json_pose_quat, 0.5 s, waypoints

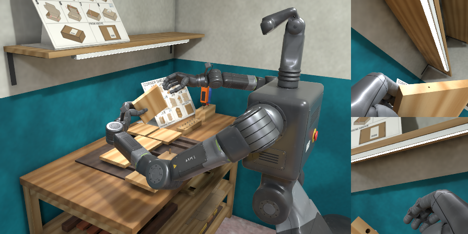R 552 -154 348, 34 80 -49, 91 -15 39, 35, tips 16 21 125, 21 72 125, 4 71 125, -12 72 121, -28 74 109. L 599 -28 275, -27 -96 -7, -88 27 -39, 11, tips 16 -31 124, 21 -58 125, 4 -57 125, -12 -56 121, -27 -54 109. Base. Camera -202 961 689, 51 -79 -34, -84 -55 3
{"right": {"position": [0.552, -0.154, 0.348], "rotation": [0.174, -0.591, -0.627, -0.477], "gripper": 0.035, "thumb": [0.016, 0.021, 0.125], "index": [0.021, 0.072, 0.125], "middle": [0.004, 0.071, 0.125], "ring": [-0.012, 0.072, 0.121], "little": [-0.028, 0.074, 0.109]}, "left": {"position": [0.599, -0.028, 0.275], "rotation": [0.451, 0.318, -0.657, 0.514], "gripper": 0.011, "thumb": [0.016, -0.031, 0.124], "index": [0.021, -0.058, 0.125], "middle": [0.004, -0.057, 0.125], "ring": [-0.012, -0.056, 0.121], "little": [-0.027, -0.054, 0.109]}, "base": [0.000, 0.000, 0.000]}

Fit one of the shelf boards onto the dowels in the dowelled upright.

{"right": {"position": [0.537, -0.179, 0.347], "rotation": [0.110, -0.551, -0.747, -0.356], "gripper": 0.036, "thumb": [0.015, 0.021, 0.125], "index": [0.021, 0.071, 0.125], "middle": [0.004, 0.072, 0.125], "little": [-0.027, 0.074, 0.109]}, "left": {"position": [0.571, -0.033, 0.269], "rotation": [0.334, 0.278, -0.776, 0.458], "gripper": 0.000, "thumb": [0.017, -0.052, 0.117], "index": [0.020, -0.047, 0.121], "middle": [0.004, -0.050, 0.122], "ring": [-0.013, -0.055, 0.121]}}
